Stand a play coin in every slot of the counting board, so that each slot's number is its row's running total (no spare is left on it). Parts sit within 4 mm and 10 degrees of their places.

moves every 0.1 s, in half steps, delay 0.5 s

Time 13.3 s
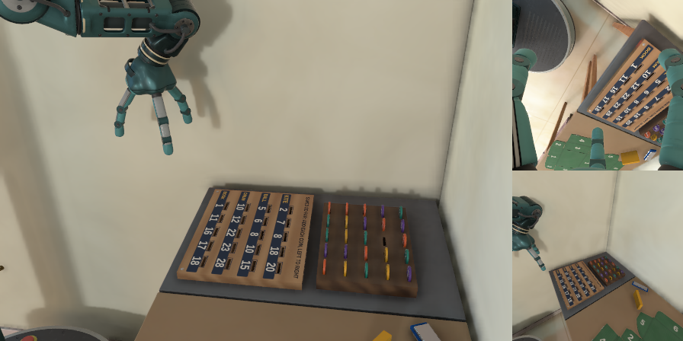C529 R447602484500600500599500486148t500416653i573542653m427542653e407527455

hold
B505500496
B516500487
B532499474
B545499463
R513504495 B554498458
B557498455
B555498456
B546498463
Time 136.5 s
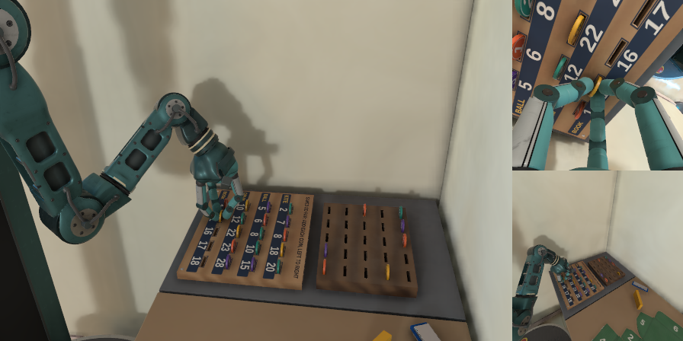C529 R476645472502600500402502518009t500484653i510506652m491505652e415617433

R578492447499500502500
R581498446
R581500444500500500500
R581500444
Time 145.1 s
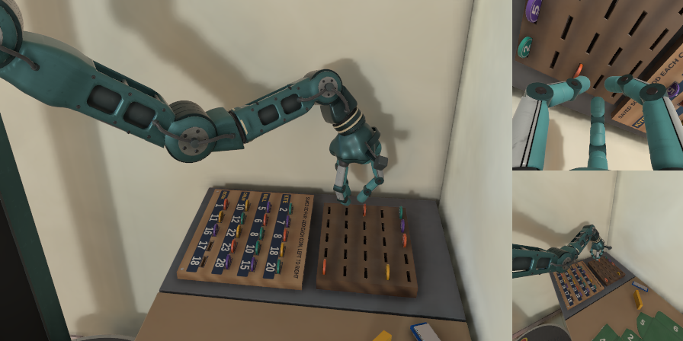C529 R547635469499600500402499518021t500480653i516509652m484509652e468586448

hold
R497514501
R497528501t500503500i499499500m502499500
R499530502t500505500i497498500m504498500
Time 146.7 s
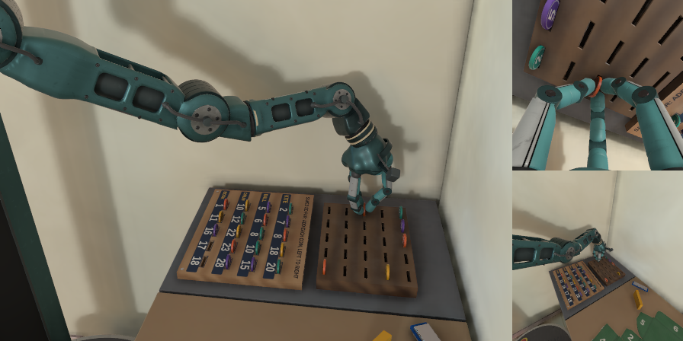C529 R552642470500600500402500518007t500488653i511506653m491505653e474578449

R419488480i490493493m512492492
R406496476500500500500i490492493m511492492
R402498474i490492493m511491492
R400502474498500499500i490492493m511491492
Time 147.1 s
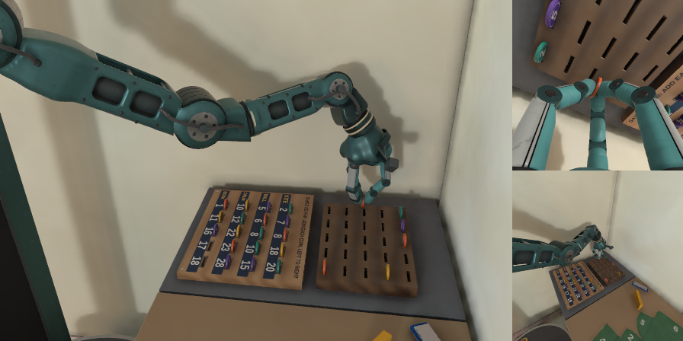C529 R550636469500600500402500518001t500489653i507504650m494504650e472580449

R400502474t500517490i490491493m511491492
R400502474i490491493m510491492
R402502474i491491493m510491492
R402502474i491491493m510490492
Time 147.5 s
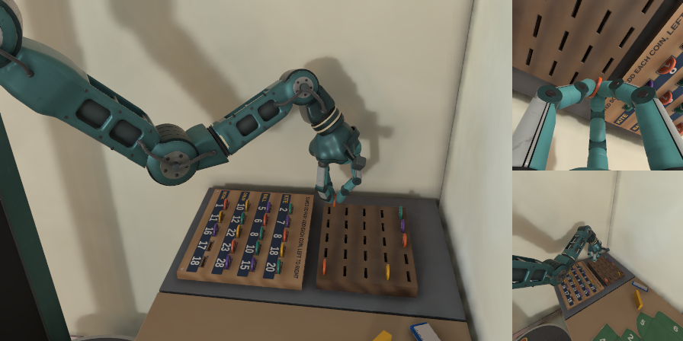C529 R533633464501600501402501518001t500488653i507504650m494504650e459596445

R402500474i491491493m510490493
R400500474i491490493m509490493
R400502474500500500500t500518490i491490493m509490493
R404506475i492490493m509489493
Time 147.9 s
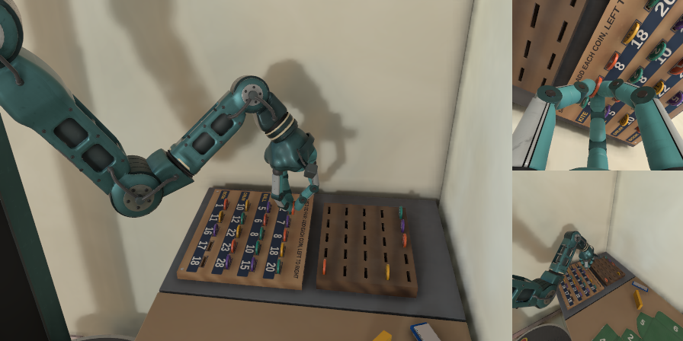C529 R511633459502600500402502518001t500489653i507504650m494504650e443608439

R412512477i492490493m509489493
R433524484i492490494m509489493
R456536490i492490494m509489493
R478536495i492489494m508489493
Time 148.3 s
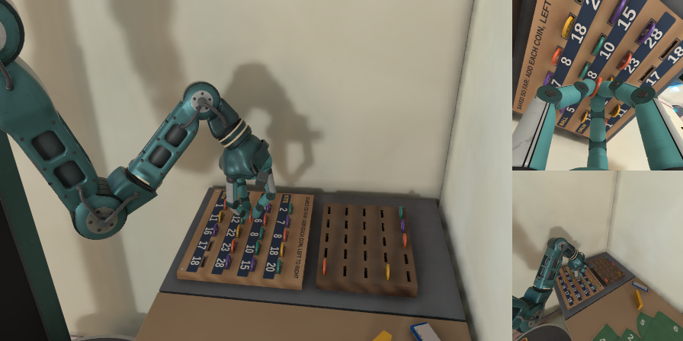C529 R490633453502600500402502518001t500489653i507504650m494504650e427615434

R493528497i493489494m508489493
R500514500i493489493m508489493
Rt500518489i493489493m508489493
Ri493489493m508489493
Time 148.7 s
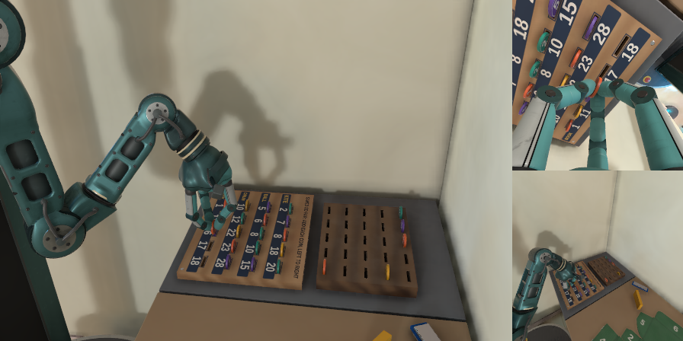C529 R473637449503600500402503518001t500489653i507504650m494504650e410618426

R500500500i493489494m507489493
R500502500i494489494m507489493
R500508500498500499500t500519489i494489494m507488493
R501514498i494489494m507488494
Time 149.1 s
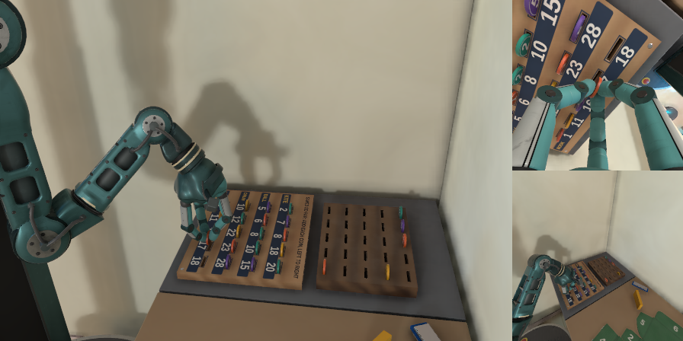C529 R471642448502600500402502518001t500489653i507504650m494504650e404619423

R501516498i494489494m506488494
R500516500i494489494m506488494
R500510500i495489494m506488494
Ri495489494m506488494
R500500500i495489495m506488494
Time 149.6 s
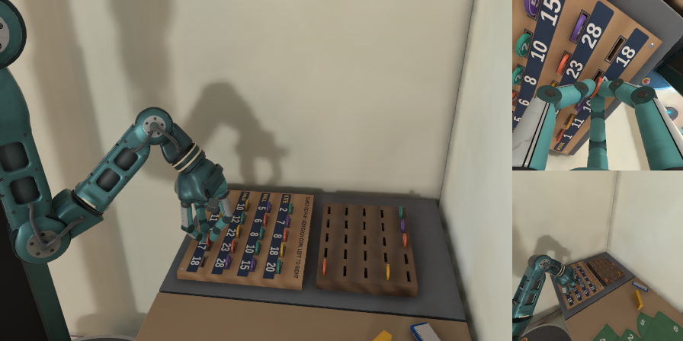C529 R471642448502600500402502518001t500489652i507504650m494504650e404619422

Ri495489495m506488494
Rt500515492i495493496m505493496
Rt500505498i499497499m501497499
R500502500t500499500i501500500m499500500
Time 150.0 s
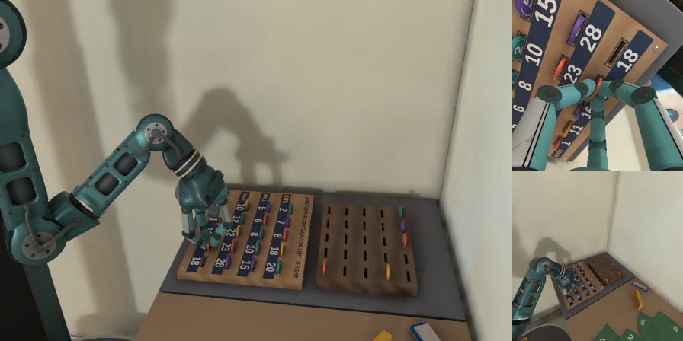C529 R472645448502600499402503518001t500489652i507504650m494504650e403619422

Rt500499500i501501500m499501500
Rt500499499i502501500m498501500
R500498500t500498499i502501500m498501500
R500492500t500495499i506503500m494504500
R500480500t500494499i508504501m492505501
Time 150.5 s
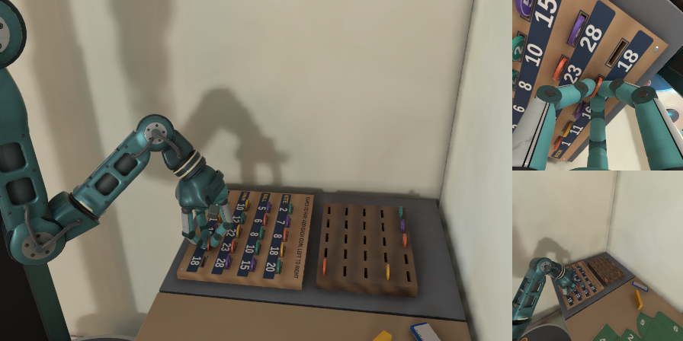C529 R472645448503600499402503518002t500488653i507504650m493504651e402619421

R503470499t500496500i506504502
R513462495m496502502
R530458487m498501501
R557470475i501501501
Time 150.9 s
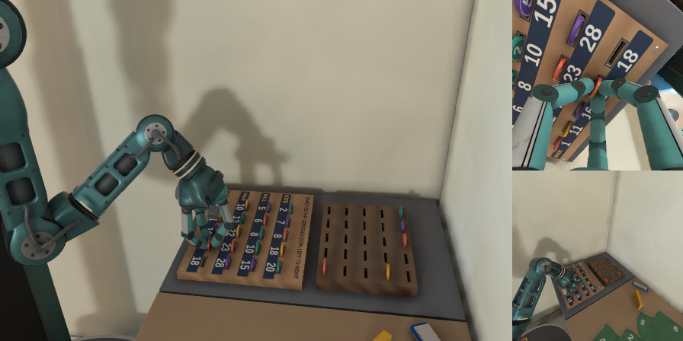C529 R472645448502600499402503518007t500485652i509505650m491505651e402619421

R583484466501500503500
R594494460
R599498458
R600500457
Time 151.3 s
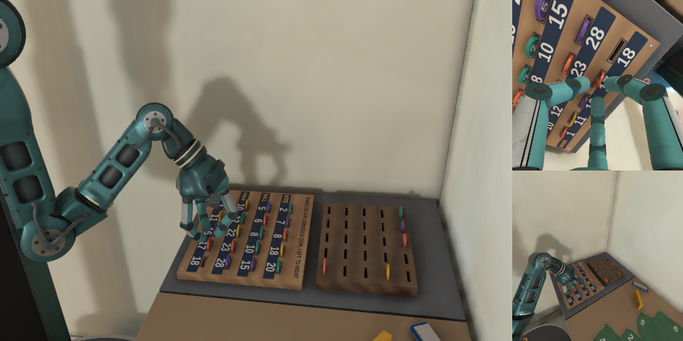C529 R473638447503600499402503518021t500480652i516509652m484509652e406619424

R600500457500500500500
R597500458
R594500460
R581502466
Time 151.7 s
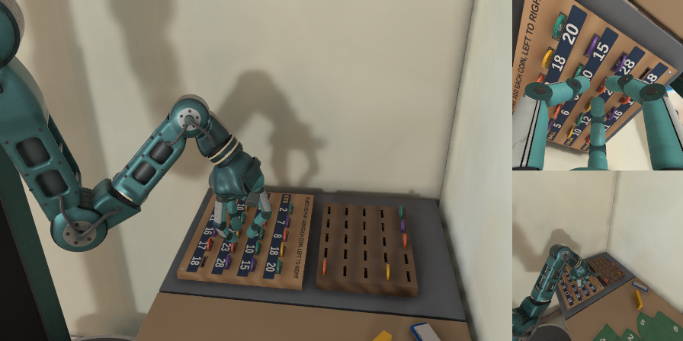C529 R491635440501600500402501518022t500480652i517510653m483510652e420617428

R564504474500500500500
R542508484
R526510492
R511508496
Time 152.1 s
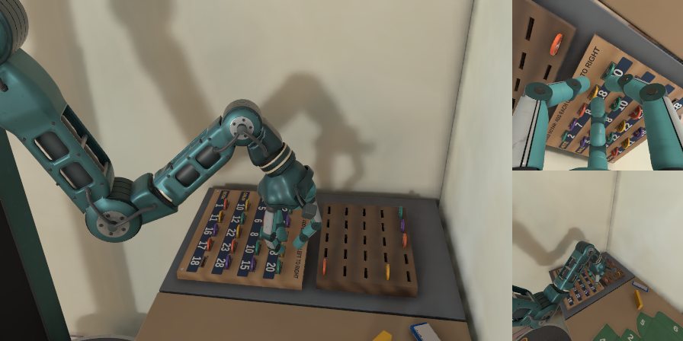C529 R512635431500600500402500518022t500480652i517510653m483510652e437612427

hold
hold
hold
R500514500
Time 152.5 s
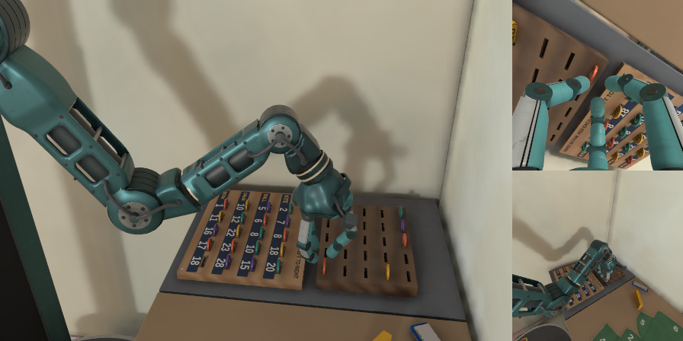C529 R525637426499600500402499518022t500480652i517510653m483510652e448607425

R500528500t500502500i497498500m502499500
R498530499t500504500i495497500m504498500
R498522499t500504500
Rt500504500i495497500m504498500
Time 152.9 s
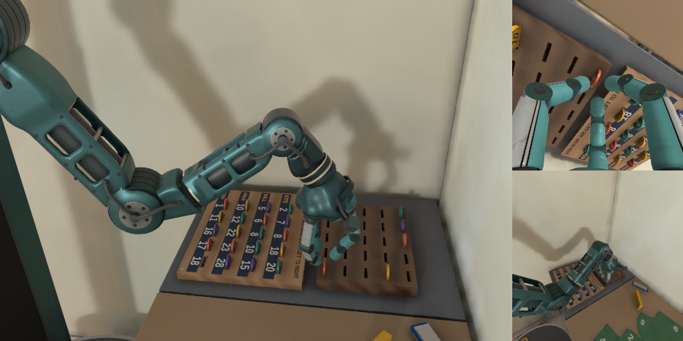C529 R525637425500600500402500518022t500480652i517510653m483510652e448607425

R500502500t500504500i495497500m504498500
Rt500504500i495497500m504498500
Rt500504500i495497499m504497500
R500494500t500499500i499499499m505497500
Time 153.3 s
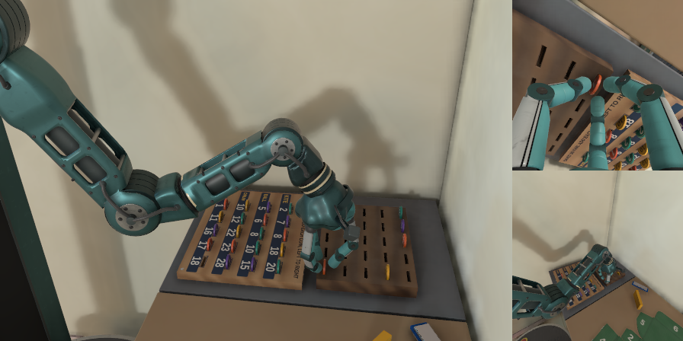C529 R525642425500600500402500518017t500483652i514508653m485508652e447608425

R500486500t500499500m505497500
R500478500m505497499
R497472501t500507497i493496496m506496495
R483468504t500513494i485492492m512493491
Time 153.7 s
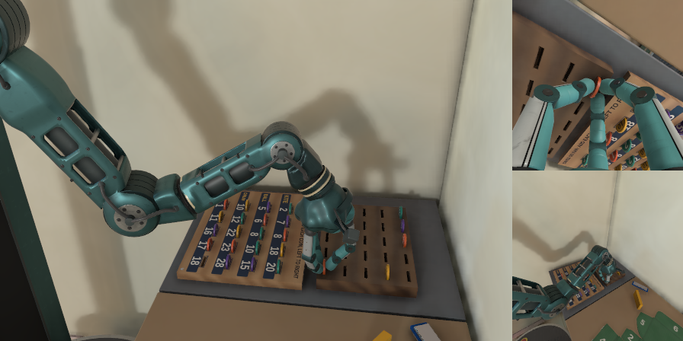C529 R525643425500600500402500518007t500487653i509505653m489506653e446608425

R462466507t500517491i480489487m517490487
R431476513
R409488519498500499500t500515492
R396496522
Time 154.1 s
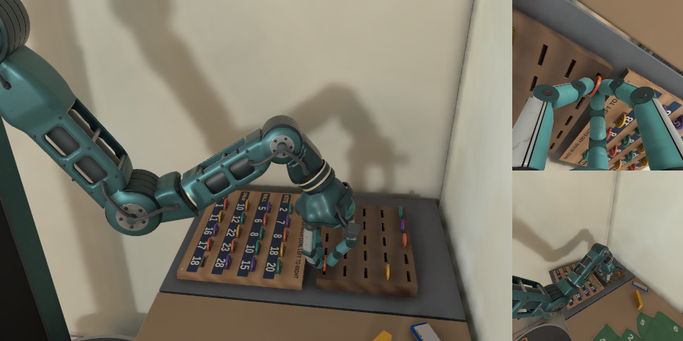C529 R525639425500600500402500518005t500485653i509505652m493504653e447608425

R392500522500500500500
R389502523
R390502522500500500500
R393502521
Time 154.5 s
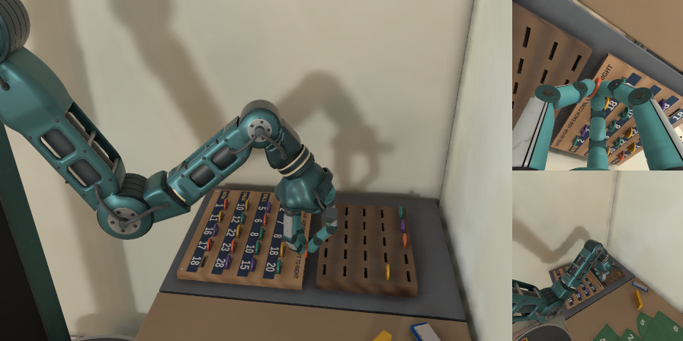C529 R515634427501600500402501518000t500488652i506503651m494503651e443610426

R397508520500500500500
R418524517
R445538511
R472538505
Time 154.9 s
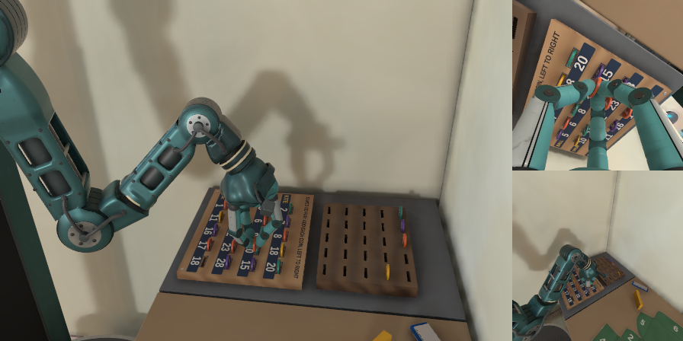C529 R491633432502600500402502518000t500488652i506503651m494503651e424616426

R490528502
R499516502
hold
hold
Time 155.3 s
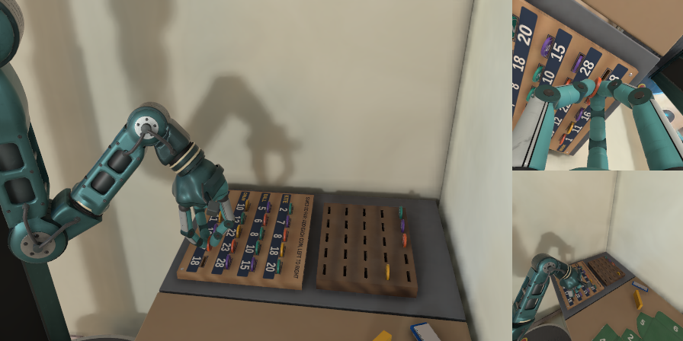C529 R472637436503600499402503518000t500488652i506503651m494503651e404619423

hold
R500506500
R500514500
R500518500
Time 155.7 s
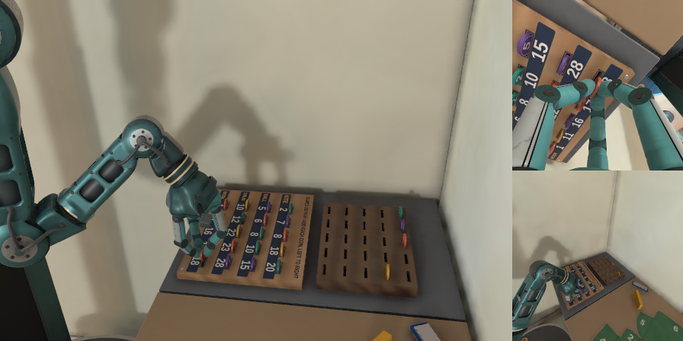C529 R469642436502600499402502518000t500488652i506503651m494503651e397618420

R500516500
hold
hold
hold
R500502500t500508497i491495495m509495495
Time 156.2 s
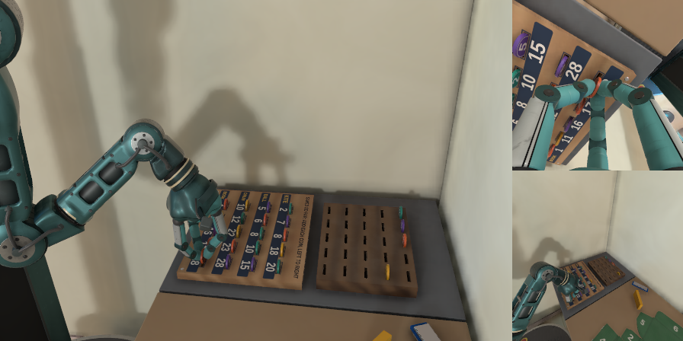C529 R469644436502600500402502518000t500488652i506503651m494503651e397618420

Rt500499500i499500500m501500500
Ri501500500m499500500
Rt500499499i501501499m499501499
R500496500t500499499i502501499m498501499
R500492500t500498500i502501500m498501500
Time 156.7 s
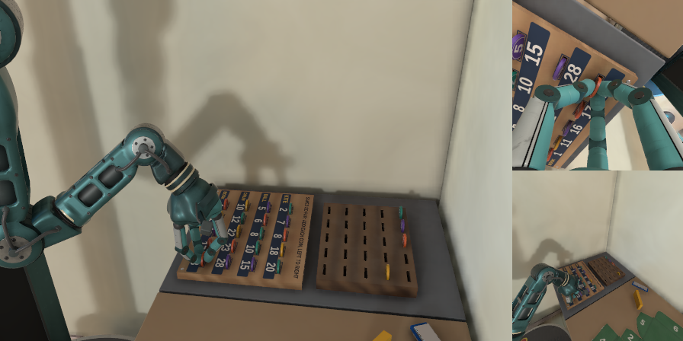C529 R469645436502600500402502518001t500488652i506503651m494503651e395618420

R500482500t500493500i508505501m491505501
R500472500t500497500i505503501m494503501
R500464500t500493500i509505500m491505500
R500460500t500494500i508504500m492504500
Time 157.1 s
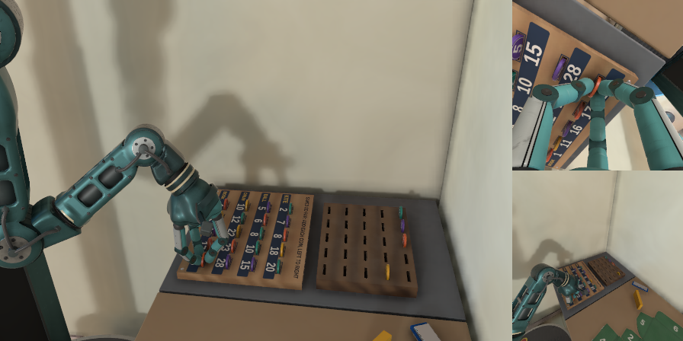C529 R469646436502600500402502518005t500485652i508504652m492504652e395618419

R503460499t500496500
R503464499
R504476500
R505488498
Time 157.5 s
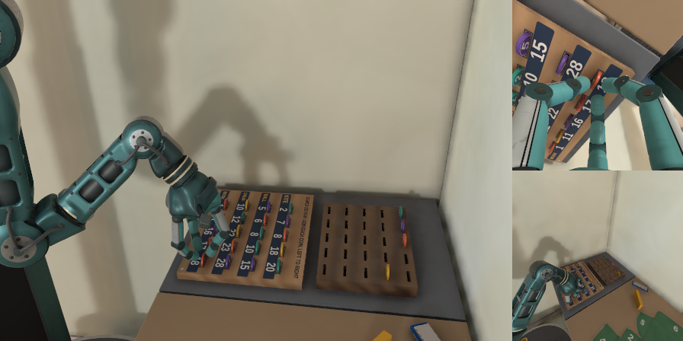C529 R469641436502600500402502518017t500480652i514508652m486508652e397618420

R504496500
hold
R500500500
hold
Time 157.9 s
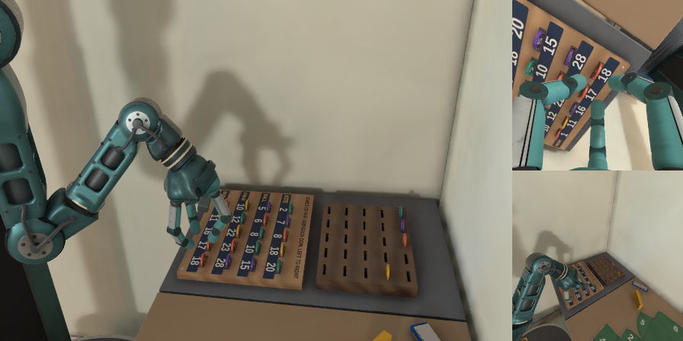C529 R470633436503600500402503518031t500476652i520512652m479512652e403619422

hold
hold
hold
hold
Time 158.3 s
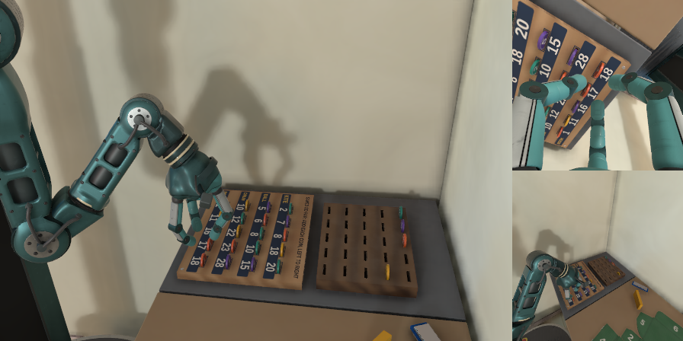C529 R470632436502600500402502518032t500476652i521512652m479512652e405619423

hold
hold
hold
hold
